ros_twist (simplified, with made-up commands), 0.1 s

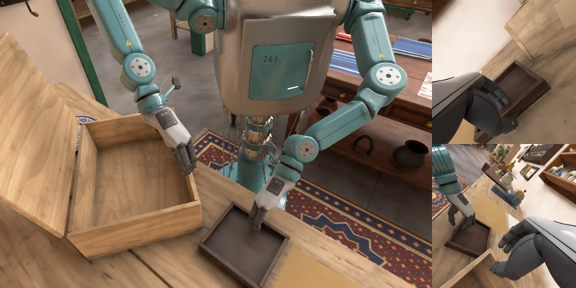R 449 -338 210, 14 7 -99, 88 45 16, 28, tips 15 25 124, 21 69 125, 4 68 125. L 519 -152 27, 15 -15 -98, -69 69 -21, 28, tips 15 -25 124, 21 -68 125, 4 -69 125. Camera 844 -317 661, -70 10 -71, 14 99 0

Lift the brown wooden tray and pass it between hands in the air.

right_twist: {linear: {x: 0.000, y: 0.000, z: 0.000}, angular: {x: 0.00, y: 0.00, z: 0.00}}
right_gripper: {position: 0.028}
right_thumb: {thumb_x: 0.000, thumb_y: 0.000, thumb_z: 0.000}
right_index: {index_x: 0.000, index_y: 0.000, index_z: 0.000}
right_middle: {middle_x: 0.000, middle_y: 0.000, middle_z: 0.000}
left_twist: {linear: {x: 0.005, y: 0.000, z: -0.011}, angular: {x: 0.00, y: 0.00, z: 0.00}}
left_gripper: {position: 0.028}
left_thumb: {thumb_x: 0.000, thumb_y: 0.000, thumb_z: 0.000}
left_index: {index_x: 0.000, index_y: 0.000, index_z: 0.000}
left_middle: {middle_x: 0.000, middle_y: 0.000, middle_z: 0.000}
